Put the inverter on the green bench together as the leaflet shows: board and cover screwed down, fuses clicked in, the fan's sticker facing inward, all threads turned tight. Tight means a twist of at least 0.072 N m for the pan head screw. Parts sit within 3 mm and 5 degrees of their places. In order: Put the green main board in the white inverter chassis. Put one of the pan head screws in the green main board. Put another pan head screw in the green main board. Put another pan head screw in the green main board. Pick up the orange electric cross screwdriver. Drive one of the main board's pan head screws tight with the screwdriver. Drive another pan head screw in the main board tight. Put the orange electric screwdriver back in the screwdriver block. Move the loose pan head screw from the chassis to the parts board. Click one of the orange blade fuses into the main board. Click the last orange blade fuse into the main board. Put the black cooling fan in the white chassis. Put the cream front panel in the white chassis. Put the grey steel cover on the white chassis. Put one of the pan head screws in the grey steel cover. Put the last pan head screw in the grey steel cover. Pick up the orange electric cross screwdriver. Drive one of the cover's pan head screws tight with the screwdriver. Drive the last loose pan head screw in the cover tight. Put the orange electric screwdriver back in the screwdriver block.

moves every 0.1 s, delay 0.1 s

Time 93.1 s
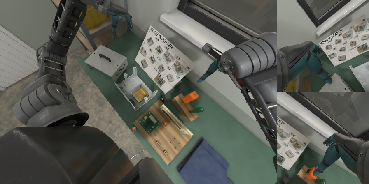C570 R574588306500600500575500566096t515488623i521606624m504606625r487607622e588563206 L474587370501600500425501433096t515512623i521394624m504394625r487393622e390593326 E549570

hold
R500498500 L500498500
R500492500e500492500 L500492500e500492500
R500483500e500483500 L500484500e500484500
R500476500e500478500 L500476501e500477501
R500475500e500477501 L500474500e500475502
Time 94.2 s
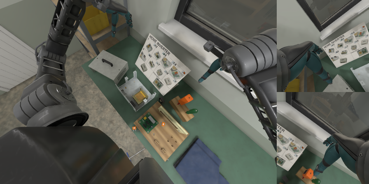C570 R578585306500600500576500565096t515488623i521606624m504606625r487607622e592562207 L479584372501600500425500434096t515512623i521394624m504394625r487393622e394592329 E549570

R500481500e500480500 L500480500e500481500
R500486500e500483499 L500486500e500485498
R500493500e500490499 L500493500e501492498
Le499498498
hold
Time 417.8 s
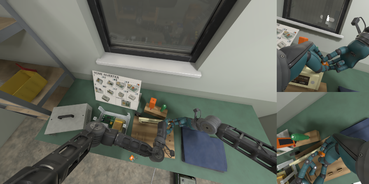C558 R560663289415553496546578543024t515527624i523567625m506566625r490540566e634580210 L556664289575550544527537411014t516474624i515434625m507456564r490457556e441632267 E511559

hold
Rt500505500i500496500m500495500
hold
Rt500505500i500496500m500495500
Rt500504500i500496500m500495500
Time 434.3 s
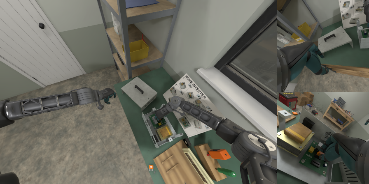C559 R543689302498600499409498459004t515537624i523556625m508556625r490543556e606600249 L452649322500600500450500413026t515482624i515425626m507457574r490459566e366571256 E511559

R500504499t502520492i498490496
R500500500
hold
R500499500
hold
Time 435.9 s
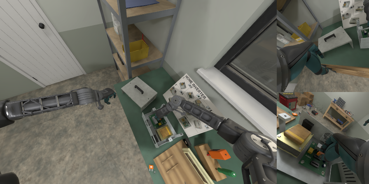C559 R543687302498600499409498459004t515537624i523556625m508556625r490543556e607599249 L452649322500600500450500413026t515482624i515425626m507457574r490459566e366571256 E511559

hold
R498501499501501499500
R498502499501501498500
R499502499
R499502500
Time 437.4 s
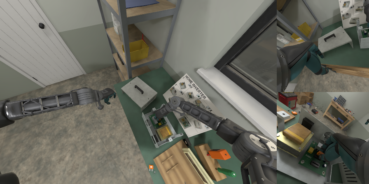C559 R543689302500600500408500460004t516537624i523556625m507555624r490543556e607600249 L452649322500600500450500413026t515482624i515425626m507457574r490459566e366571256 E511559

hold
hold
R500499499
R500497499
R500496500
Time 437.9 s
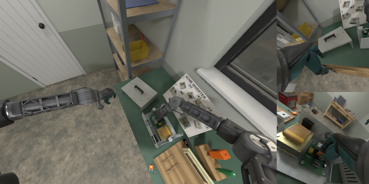C559 R543688302500600500408500460004t515537624i524556625m506556624r490543556e607600249 L452649322500600500450500413026t515482624i515425626m507457574r490459566e366571256 E511559

R500495501
hold
hold
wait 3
R500501500
R501502500500500499500
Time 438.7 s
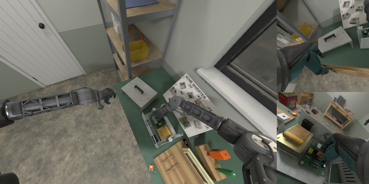C559 R543687302500600500408500460004t515537624i524556625m506556624r490543556e607599249 L452649322500600500450500413026t515482624i515425626m507457574r490459566e366571256 E511559

R501503500
Rm500491496
R500502500
R500503500
R500503500i498491496m499490495
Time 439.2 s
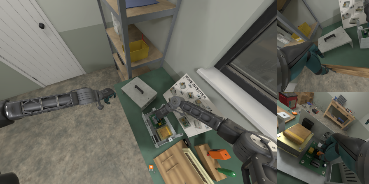C559 R543688302500600500408501460004t515537624i524556625m507556625r490543556e607599249 L452649322500600500450500413026t515482624i515425626m507457574r490459566e366571256 E511559

R500502500
R500502500
R500502500
R500503499
R500503499
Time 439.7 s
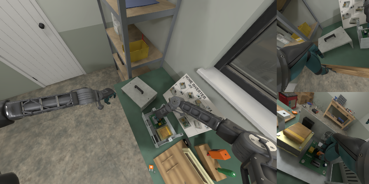C559 R543689302500600500408501460004t515537624i524556624m507556625r490543556e606600249 L452649322500600500450500413026t515482624i515425626m507457574r490459566e366571256 E511559

R500504499
R500504499
R500500500
hold
hold
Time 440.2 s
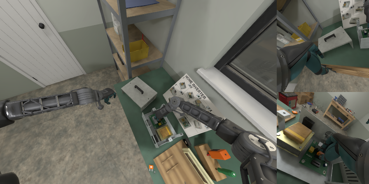C559 R543690302500600500408500460004t515537624i524556624m507556625r490543556e606600249 L452649322500600500450500413026t515482624i515425626m507457574r490459566e366571256 E511559

hold
hold
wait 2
R500503499
R500506499
R500508499
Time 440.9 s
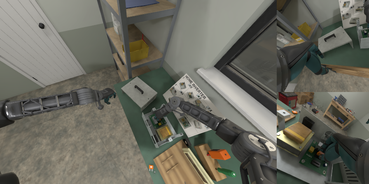C559 R543690302500600500408500460004t515537624i524556624m507556625r490543556e606600249 L452649322500600500450500413026t515482624i515425626m507457574r490459566e366571256 E511559

R499510499
R499510498500500499500
R498510497
R498511497t502523490i498492497
hold
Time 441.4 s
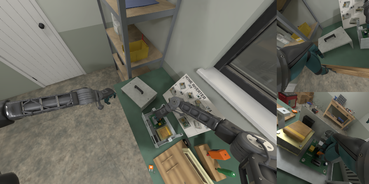C559 R543688302500600501407500463004t515536625i524555624m507555624r490543556e603598246 L452646324500600500448500415026t515482624i515425626m507457574r490459566e364568260 E511559

R498512497
hold
hold
R499512496
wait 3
R498509496t501514496i499496499m499495498
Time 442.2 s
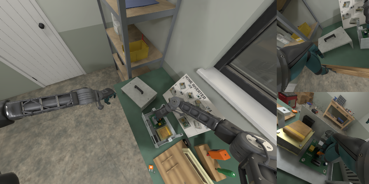C559 R543691303499600501408500460004t515536624i523555624m507554624r490543556e605602249 L452649322500600500450500413026t515482624i515425626m507457574r490459566e366571256 E511559

R498505496t500501500i500499500m500499500
Rt500498500i500502500m500502500
R499505497t500497499i500504500m501505500
Rt500495499i500508500m500510501r500499502
Ri500506501m500512502r500498506
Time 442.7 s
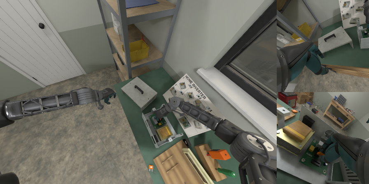C559 R544691303500600501408500460009t515532624i523557624m507554623r490543556e606601249 L452649322500600500450500413026t515482624i515425626m507457574r490459566e366571256 E511559

Rt500497500i500504501m500513503r500497507
Ri500502501m500514503r500498506
R496503496m500515504r500499504
R496497496t500501500m499515504r500500503
R496489496m499516504
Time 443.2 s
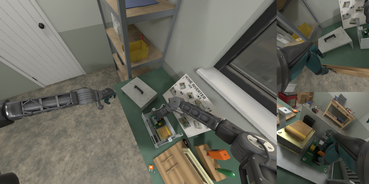C559 R544691303501600501408501461018t515529624i523563625m506559623r490540564e606601249 L452649322500600500450500413026t515482624i515425626m507457574r490459566e366571256 E511559

R497484497i500501500m500515504
R500483499
R501489501m501498500
R501496500m501491498
Rm500491498
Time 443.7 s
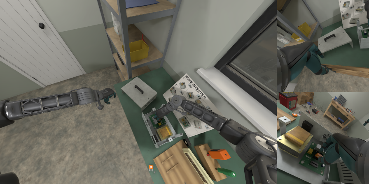C559 R544684302501600501408501460024t515530624i523564625m506572627r490540566e609598248 L452649322500600500450500413026t515482624i515425626m507457574r490459566e366571256 E511559

R500500500m500494499
hold
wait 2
Rt504501501i501505501m500501500
Rt527512498i502523501m500512503r500499507
Rt546531485i503550493m500545503r499508533
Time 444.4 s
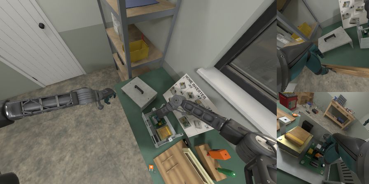C559 R544684302501600501408501460021t516530624i523565625m506565625r490540566e609598248 L452649322500600500450500413026t515482624i515425626m507457574r490459566e366571256 E511559

Rt545548469i502561481m499573488r495549553
Rt521556458i501549476m498568476r494593532
Rt496546463i500529479m498542474r494591499
Rt490526478i500513488m499517485
Rt493508494i499502499m499505496r499517488
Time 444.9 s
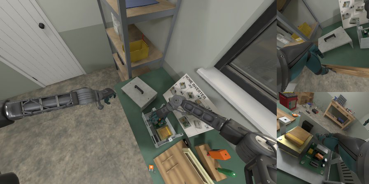C559 R544684302501600500408501460035t567592582i526637604m505647609r484624614e609598248 L452649322500600500450500413026t515482624i515425626m507457574r490459566e366571256 E511559

Rt499493506i493478518m499484512r500494504
Rt494478513i490445529m499430520r502454518
Rt483465512i493421522m501399488r505412498
Rt470458501i497435508m502418459r506415460
Rt471465493m502463457r505451451
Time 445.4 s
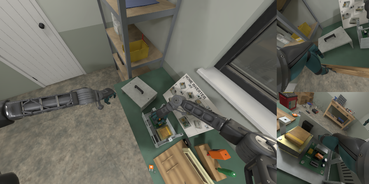C559 R544684302501600501408501460000t552582588i517590628m504581622r485589619e609598248 L452649322500600500450500413026t515482624i515425626m507457574r490459566e366571256 E511559

Rt481478493i501484497r502487469
Rt490489497i501492498
Rt496497497i500495499m500499495r500500494
R499501501t498498499i500497499
R497502501t499499499
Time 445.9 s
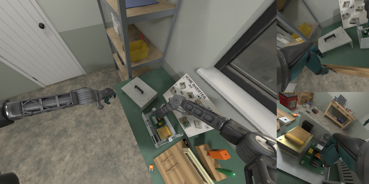C559 R544684302501600501408501460000t522545581i517549625m506544578r490540570e609598248 L452649322500600500450500413026t515482624i515425626m507457574r490459566e366571256 E511559

R497503501m500500499
R498504501
R499504500
R499504500
R500504500
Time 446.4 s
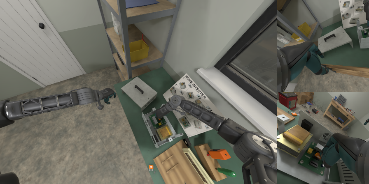C559 R543686303501600501408501460000t521544580i517547624m506543575r490540566e607599249 L452649322500600500450500413026t515482624i515425626m507457574r490459566e366571256 E511559

R500504500
R501500499
hold
Ri500502501
hold
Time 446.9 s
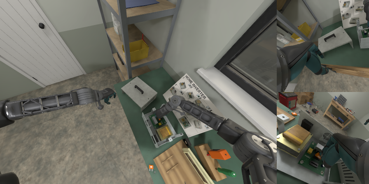C559 R543686302501600500408501460000t521544580i517547624m506543575r490540566e607599249 L452649322500600500450500413026t515482624i515425626m507457574r490459566e366571256 E511559

hold
hold
R500502500i499501500
R500505500
R500508500i499500500
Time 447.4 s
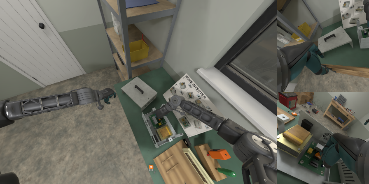C559 R543686303501600501408501460000t521544580i517547624m506543575r490540566e607599249 L452649322500600500450500413026t515482624i515425626m507457574r490459566e366571256 E511559

R500510499i500501500
R501511498
R501511497500500500500i499505502
R502511497i498508504
R502511497i498510505
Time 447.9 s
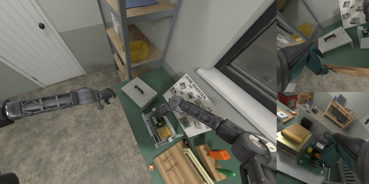C559 R542688303501600501408501460000t521544580i519539620m506543575r490540566e606601249 L452649322500600500450500413026t515482624i515425626m507457574r490459566e366571256 E511559

R502512496
R501513495i497513505
R501513495i497515506
Ri497517506
R502514495i496518507
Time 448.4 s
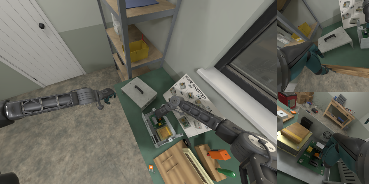C559 R542685302501600501407501463000t521544580i519537620m506543575r490540566e604598246 L452646324500600500448500415026t515482624i515425626m507457574r490459566e364568260 E511559

R501514495i496521507
Ri496523507
hold
Ri496524507
Ri496524507
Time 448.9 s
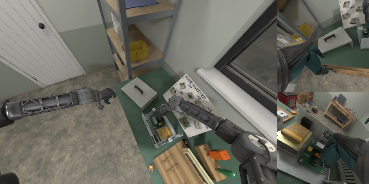C559 R543688304501600501408501461000t521544580i519538621m506543575r490540566e606601249 L452649322500600500450500413026t515482624i515425626m507457574r490459566e366571256 E511559

hold
Ri496520504
Ri496520504
R494498496i496520504
R493490496i496521504
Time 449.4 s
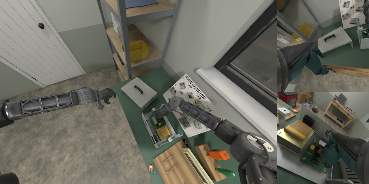C559 R544690303501600501408502461000t521544580i517546624m506543575r490540566e606602249 L452649322500600500450500413026t515482624i515425626m507457574r490459566e366571256 E511559

R493483496
R493480497
R495485498i497515503
R500492501i501494499
Ri502488497
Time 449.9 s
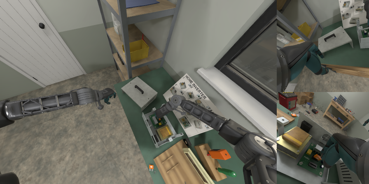C559 R543683302501600501408501460000t521544580i515562628m506543575r490540566e609599248 L452649322500600500450500413026t515482624i515425626m507457574r490459566e366571256 E511559

R500500500i502488497
Ri501493498
Ri501496499
Ri501497499
Ri500499500
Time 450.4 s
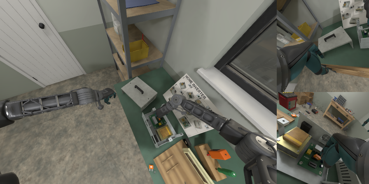C559 R543682303501600501408501460000t521544580i517549625m506543575r490540566e609598248 L452649322500600500450500413026t515482624i515425626m507457574r490459566e366571256 E511559

hold
R500501500
R500504500
R500506500
R500506499
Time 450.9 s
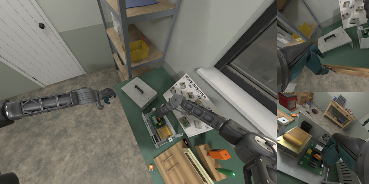C559 R543684303501600500408501460000t521544580i517548625m506543575r490540566e609599248 L452649322500600500450500413026t515482624i515425626m507457574r490459566e366571256 E511559

R500506500
R500505500
R499504500
R499504500
R500504500
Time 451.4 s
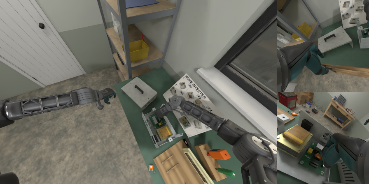C559 R543686302501600501408501460000t521544580i517548625m506543575r490540566e608600248 L452649322500600500450500413026t515482624i515425626m507457574r490459566e366571256 E511559

R500504500
R500504500
R500505500
R500500500
R501499499
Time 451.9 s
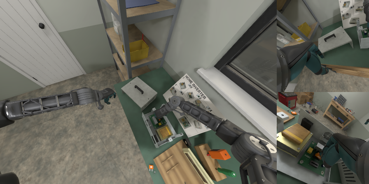C559 R543688303500600501408501460000t521544580i517547624m506543575r490540566e607601248 L452649322500600500450500413026t515482624i515425626m507457574r490459566e366571256 E511559

hold
hold
hold
hold
R500501499
R500504499
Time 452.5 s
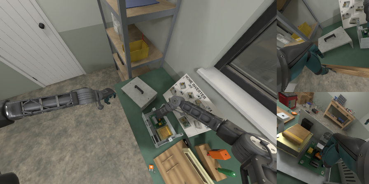C559 R543687303501600501408501460000t521544580i517548625m506543575r490540566e607601248 L452649322500600500450500413026t515482624i515425626m507457574r490459566e366571256 E511559

R501507500
R501509500
R501511499i500502501
R502512499
R503512500i499505502
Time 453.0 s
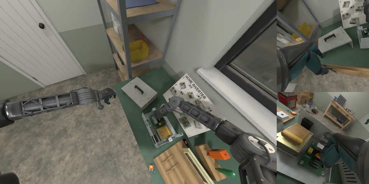C559 R542689302500600500408500460000t521544580i518544623m506543575r490540566e606602248 L452649322500600500450500413026t515482624i515425626m507457574r490459566e366571256 E511559

R503512501i499505502
R503513500
Ri498507502
R504513501
Ri498510503
Ri498511503
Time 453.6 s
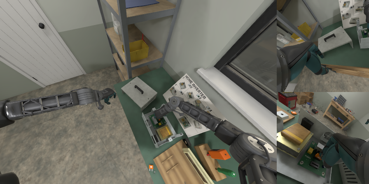C559 R542689302500600500408500460000t521543580i518543623m506543575r490540566e606602248 L452649322500600500450500413026t515482624i515425626m507457574r490459566e366571256 E511559

hold
Ri497512504
R503514500
Ri498510503
Ri497512504
R504514501i497513504
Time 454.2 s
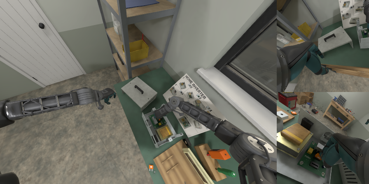C559 R542689302500600500408500460000t521544580i518544623m506543575r490540566e606602248 L452649322500600500450500413026t515482624i515425626m507457574r490459566e366571256 E511559

hold
hold
R503506500i497514504
R503497500
R502489500
R499484500i498510502
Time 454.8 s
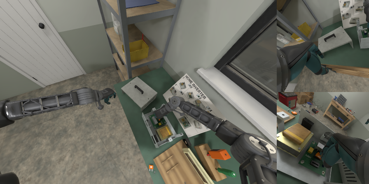C559 R543688302501600500408501460000t521544580i517552626m506543575r490540566e607602248 L452649322500600500450500413026t515482624i515425626m507457574r490459566e366571256 E511559

R500488501i501495499
Ri501495499
R500500500i501491498
Ri501494498
hold
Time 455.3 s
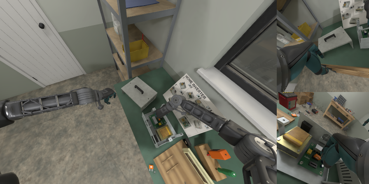C559 R543683302501600501408501460000t521544580i516553626m506543575r490540566e609600247 L452649322500600500450500413026t515482624i515425626m507457574r490459566e366571256 E511559

hold
R500486500i500498500
R500473500e508485500
R501478501
Ri500501500
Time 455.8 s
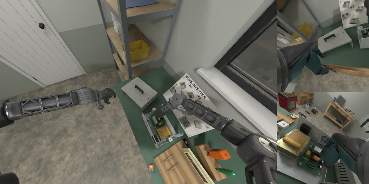C559 R543678302501600501408501460000t521544580i517547624m506543575r490540566e610597247 L452649322500600500450500413026t515482624i515425626m507457574r490459566e366571256 E511559

hold
hold
Ri500501501
Rt499500508i498509503
Rt497492529i497527504
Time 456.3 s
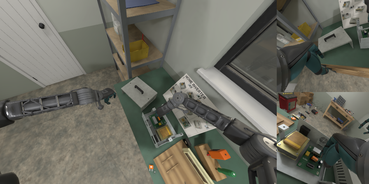C559 R543676302501600501408501460000t521544580i517548624m506543575r490540566e611596247 L452649322500600500450500413026t515482624i515425626m507457574r490459566e366571256 E511559

Rt496467542i498544501
Rt495449533i498546497
Rt497455514i501532495
Rt498473500
Rt499489498i501504499
